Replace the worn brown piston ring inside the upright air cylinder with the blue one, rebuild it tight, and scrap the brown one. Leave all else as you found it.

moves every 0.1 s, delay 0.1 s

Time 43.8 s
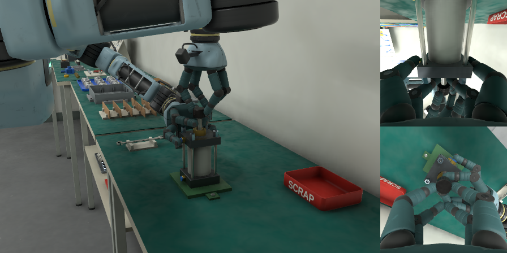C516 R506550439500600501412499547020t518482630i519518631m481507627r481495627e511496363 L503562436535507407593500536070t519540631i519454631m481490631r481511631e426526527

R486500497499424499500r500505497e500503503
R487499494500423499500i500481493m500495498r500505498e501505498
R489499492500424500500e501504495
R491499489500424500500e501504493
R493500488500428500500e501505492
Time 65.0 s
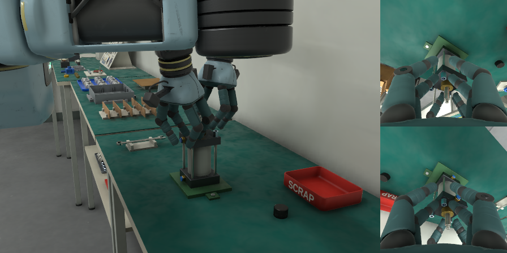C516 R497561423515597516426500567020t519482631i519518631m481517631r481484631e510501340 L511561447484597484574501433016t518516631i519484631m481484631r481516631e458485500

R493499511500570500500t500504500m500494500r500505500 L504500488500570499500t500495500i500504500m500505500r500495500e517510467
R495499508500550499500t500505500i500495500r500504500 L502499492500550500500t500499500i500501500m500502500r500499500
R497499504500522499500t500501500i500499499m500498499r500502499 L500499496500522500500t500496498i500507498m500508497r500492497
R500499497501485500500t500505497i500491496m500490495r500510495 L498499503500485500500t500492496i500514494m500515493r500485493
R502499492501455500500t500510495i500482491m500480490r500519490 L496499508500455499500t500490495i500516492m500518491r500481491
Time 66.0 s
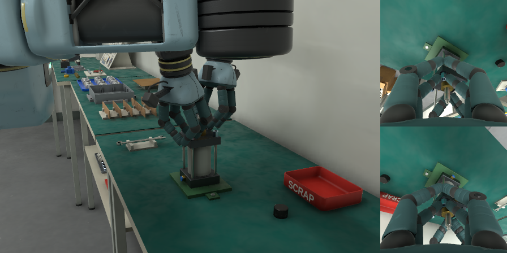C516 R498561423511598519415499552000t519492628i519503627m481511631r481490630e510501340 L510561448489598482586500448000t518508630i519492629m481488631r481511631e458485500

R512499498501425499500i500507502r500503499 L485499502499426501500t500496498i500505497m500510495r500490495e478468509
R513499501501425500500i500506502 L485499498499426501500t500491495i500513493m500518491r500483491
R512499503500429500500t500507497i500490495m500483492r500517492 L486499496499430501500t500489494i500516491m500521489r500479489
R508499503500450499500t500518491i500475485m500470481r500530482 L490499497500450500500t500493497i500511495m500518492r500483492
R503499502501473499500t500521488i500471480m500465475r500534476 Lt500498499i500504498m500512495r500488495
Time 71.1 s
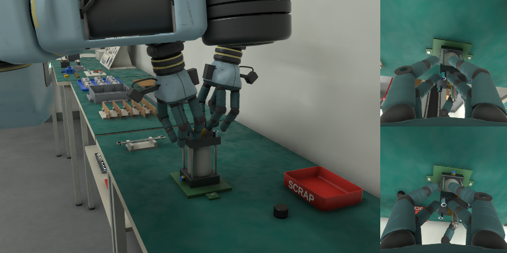C516 R496561425520598508461501592013t519485631i519514631m481515631r481486631e512499350 L512561446478597491539500408014t518514631i519485631m481487632r481513632e463489494

R498500500500504499500t500502500i500496499m500496499r500504499 L499499499500503500500t500498499i500503499m500505498r500495498
R501500494500469500500t500510496i500484493m500484493r500516493 L497499506500469500500t500494497i500509496m500512495r500488495
R503500490500444500500t500517491i500474484m500473484r500527484 L495499510500444499500t500499500i500502500m500502499r500498499
R505499489500431500500t500516491i500475484m500472483r500528483 L492499511500431499500i500500501m500502500
R507499490501427500500t500509494i500484490m500477487r500523487 L490499510500427500500e478483532
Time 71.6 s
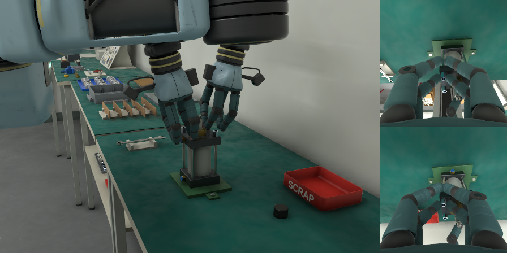C516 R496561425521598507462501593000t519493629i519504628m481510630r481490630e512499350 L512561446479597491538500408000t518508630i519492629m481489631r481511631e463489494

R509499491500426500500t500502499i500494497m500486494r500514494 L488499508500426500500m500503499e476478528
R511499494500425500500t500496501i500504501m500496498r500504498 L486499506500425501500m500504499r500497499e475473522
R512499497500425499500t500495502i500507502m500498499r500502499 L485499503499425501500e476469514
R513499500501425500500i500506502m500498499 L485499500499425500500m500505498
R513499502501425500500t500501500i500498499m500492497r500509497 L486499497499426500500r500496499
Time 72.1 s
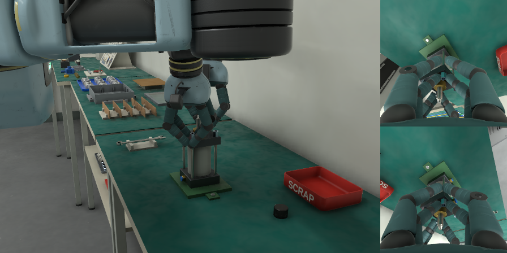C516 R500561422503598522401500512000t519490629i519506628m481511630r481488630e509501335 L508561448498597478599500489004t518510631i519490631m481488632r481512631e453480505

R510499503501438500500t500512494i500482490m500478488r500522488e503503509 L488499496500439501500m500505498
R505499502501462499500t500522487i500470479m500466477r500534477 L493499497499462501500m500505498
Rt500516490i500477483m500469480r500530480 Lt500506500i500494500m500498498r500502499
R500499500500497499500t500505497i500492495m500483491r500517491 L499499500500496500500m500497498r500503499
R497499499500513499500t500493502i500509503m500500499r500500499 L501499501500513500500m500497498r500504499
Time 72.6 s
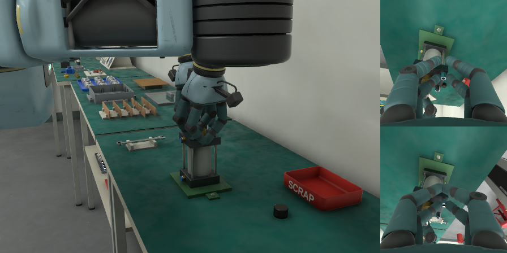C516 R503561423487597518419500441000t519493627i519503626m481510630r481490630e509503337 L505561448514597481580500560006t518511631i519489631m481488631r481512632e448467501

R493499497500537500500t500488504i500516505m500506501r500494501 L505499502500537500500m500498500
R489499496500557500500m500506501r500493501 L509500504500557500500m500498501r500502500
R487499497500569500500t500494502m500506501r500494501e498492496 L512500503500569500500
R486499500500573500500t500499500i500504501m500503501r500497501e502492507 L512500501500573500500e523537496
R485500503500574500500t500501500m500501501r500500501e505492518 L512500498500574500500e525530485
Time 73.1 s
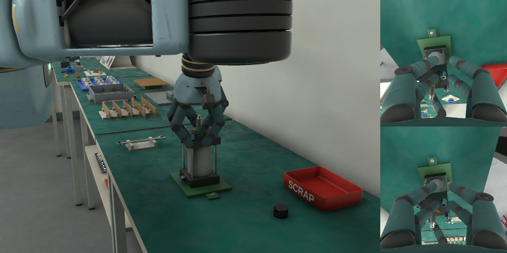C516 R501560422498598522401501489019t519481631i519517630m481516631r481484631e508502334 L507560448502597477599500512016t518516631i519484631m481484631r481516631e451477505

R486499505501574500500i500500501e508494529 L511500494499574500500e526524476
R488500507501574500500t500501500i500499500m500499500r500501500e508496537 L509501492499574500500
R490499510500575500500t500504500i500496500m500494500r500506500e508497543 L507500490499574499500t500495500i500505500m500504500r500496500
R492499512500575500500t500504500i500495500e506497547 L505499488500574499500
R494499511500561500500t500505500i500495500m500494500r500505500 L503499489500561499500t500495500m500504500r500496500
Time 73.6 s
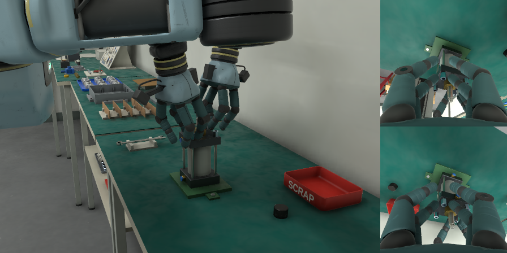C516 R496560424518598512442501582018t519483631i519517631m481516631r481485631e511499346 L512561447481597487558500419014t518515631i519485631m481484631r481515631e461488496

R496499507501537499500t500505500i500495500 L501499493500538500500t500499500i500501500m500501500r500499500
R499500500501503499500t500502499i500496499m500495498r500506498 L499500499500503500500t500495498i500508497m500508497r500492497
R501500494500469500500t500506497i500489495m500486494r500515494 L497500506500469500500t500490495i500515493m500516493r500485493
R503499490500444500500t500511494i500482490m500479488r500522488 L495499510500444499500t500488494i500519490m500520490r500480490
R505499489500431500500t500509496i500486493m500480490r500520490 L492499512500431499500i500514493m500518491r500482491
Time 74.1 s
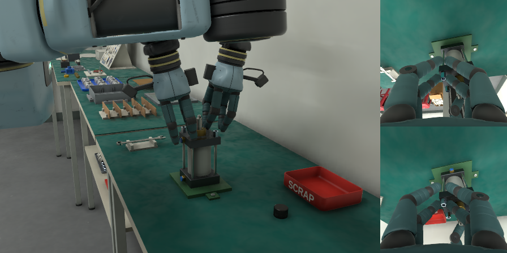C516 R496561426522597504479501598003t519490630i519509630m481511631r481489631e512499354 L513561445477597495521500402000t518507629i519494629m481489630r481511630e464490491

R507499490500427500500t500503498i500494497m500485492r500516492e492503455 L490499510500426500500t500498499i500504498m500509496r500491496e478483533
R509499491500426500500t500496502i500505502m500495498r500506498e491503461 L488499508500425500500t500504501i500496501m500501499r500499499e476479529
R511499494500426500500t500495502i500506502m500496498r500504498e492503470 L487499506499425500500e475474523
R512499497501425500500e494505480 L485499503499426500500e476469514
R513499500501425499500t500504498i500495498m500487494r500513494e498507492 L485499500499426501500t500495498i500508496m500512495r500489495
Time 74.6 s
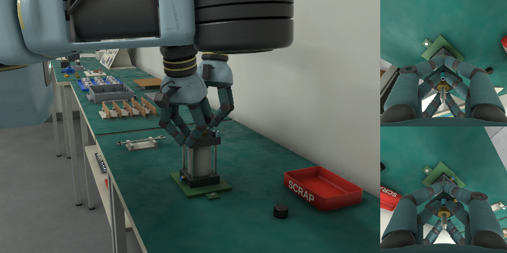C516 R499560422507598520406500533001t519490630i519507629m481511631r481489631e509500337 L509561448493598479595499468000t518509629i519493629m481488630r481511630e455483504

R513499502501425499500t500511495i500484492m500478489r500523488e501506503 L485499497499426501500t500487494i500520489m500524488r500477489
R510499503501438499500t500516491i500476486m500471482r500530482e503503509 L488499496499438501500t500480489i500529481m500533479r500468480
Rt500510495i500484491m500474485r500526485e503504509 Lt500485491i500522485m500529482r500472483
Rt500507496i500488493m500477487r500523487 Lt500488493i500518488m500526485r500475485e500490493
Rt500500499i500498498m500488494r500512494e500499500 Lt500498498i500505496m500514493r500486493
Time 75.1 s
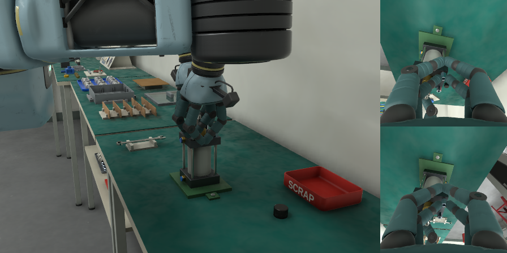C516 R503560423487597519417500444000t519493628i519504627m481510631r481490631e509502336 L505561448513597481582500557000t518506628i519496627m481490630r481510629e448468502

Rt500492503i500510503m500501499r500498499 L499499500500500500500t500509502i500490502m500499500r500501500
R499498499500501500500t500489503i500515504m500506500r500494500 Lt500512503i500485504m500494501r500506501
Rt500491503i500513504m500506501r500494501 Li500486504m500494502r500507502
Rm500505501r500495501 Lm500494502r500506502
R499500500i500502501m500502501 Lt500501501i500497501m500498501r500503501
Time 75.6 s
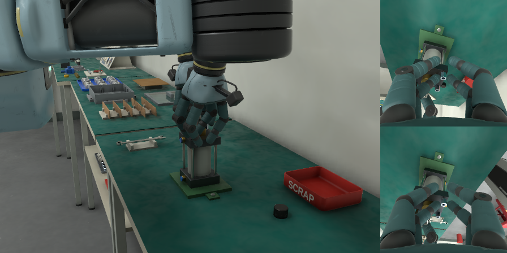C516 R503560423487597519419501441016t519483631i519515630m481515631r481486631e509502336 L505560448514597481580500559016t518517631i519485630m481485631r481514630e447468502

Rt500501500r500499500 Lr500501500
Rt500501500 Lt500499500i500501500r500499499
Rm500499500
R496500499500512500500 L501500501500513500500r500499500
R493501497500535500500t500501500i500499500 L505500503501536500500t500499500
R489501496499556500500 L509501503501557500500i500501500
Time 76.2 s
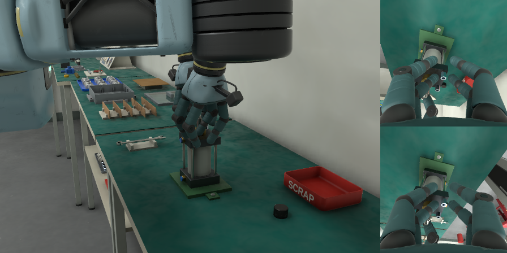C516 R503560423487597519417500443018t519483631i519517631m481516632r481483631e509502336 L505560448513597481582500557019t518518631i519483631m481483632r481516631e447469502

R487500497500568500500e498492497 L511501503501568500500t500499500
R485500500500572500500e501489507 L512500500500572500500t500499500
R486499503500574500500 L512500498500574500500
R486500505500574500500 L511500494499574500500e526527477
R488499508500575500500 L509500492499574500500e525521471
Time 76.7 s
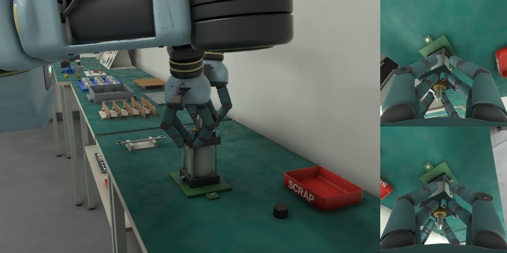C516 R499561422507598521405501530017t519484631i519516631m481516632r481483631e509499336 L509561448493598479595500470017t518516631i519483631m481483632r481516631e455484504

R490499510501575500500t500505500i500495500m500494500r500506500 L507500490499574500500t500495500i500504500m500506499r500495500e523516467
R492499512501575500500 L505500488500575499500
R494499510501561500500t500505500i500495500 L503499490500561499500t500495500i500504500m500506499r500495500
R496500506500537500500t500503499i500495498m500494498r500505498 L501499493500537500500t500499500m500501500r500499500
R499500500500503500500t500507497i500489495m500487494r500512495 L499499499500503500500t500496498i500506498m500507497r500493497
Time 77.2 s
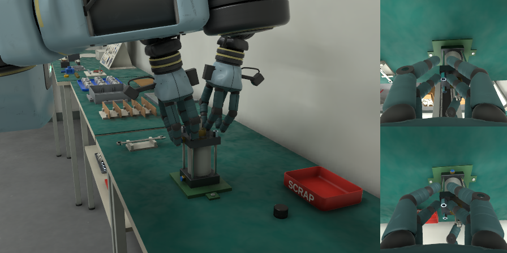C516 R495561426521598504478500598008t519488631i519512631m481512632r481487632e511496353 L513561445478597495522500402009t518512631i519487631m481487631r481512631e464490491

R501500494500469500500t500501500i500499500m500498499r500502499 L497499506500469499500t500491496i500513494m500514494r500485493
R503499490501444500500t500499501r500502500 L495499510500444499500t500489495i500517492m500519491r500481491
R505499488501431500500e495504454 L492499511500431500500t500492496i500513493m500518491r500482491e481487531
R507499489500427500500m500497499e493505455 L490499510500426500500t500499499i500502499m500509496r500491496
R509499492500426499500e492505463 L488499508500425500500t500504501i500495502m500503499r500497499
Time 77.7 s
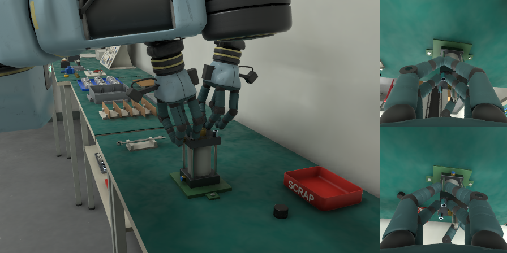C516 R496561424518598512443500582003t519490631i519509630m481512632r481488631e511498346 L512561446482598488556500417000t518506629i519494628m481490630r481510631e461489497

R511499494500425499500m500496499r500503499e493507471 L487499505499425500500m500503499
R512499497501425500500r500504499e495508482 L486499503499426500500
R513499500501425500500m500496499e498507493 L485499500499426501500t500496498i500506497m500512495r500489495
R513500503501425500500m500496499r500505499 L485499497499426501500t500489495i500516492m500521490r500480490
R510499503501438499500m500495498 L488499496499439501500t500485493i500522488m500526485r500474485
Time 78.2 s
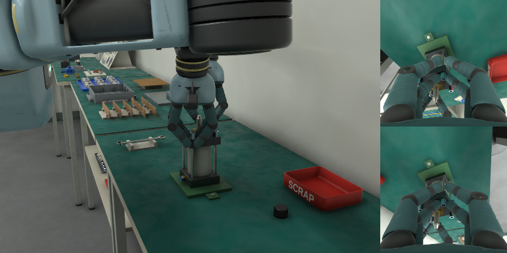C516 R501560422497598522401499490003t519490631i519510631m481512632r481488632e508500334 L507561449503598478600499510002t518509629i519491629m481488631r481511631e451478505

R505499502501462499500r500505498 L493499497500462501500t500491496i500514492m500522488r500478488
Rt500494500i500507500m500502498r500498498 Lt500494497i500511494m500519490r500480490
R499500500500496499500m500503498r500497498 L498499500500496500500t500501500i500502498m500510495r500490495
R497500499499513500500t500495500m500504498r500497498 L501499501500513500500t500510502i500491502m500498499r500502499
R493500497499537500500i500502500m500503500 L505499503500537500500t500512503i500487503m500494501r500506501e509522513
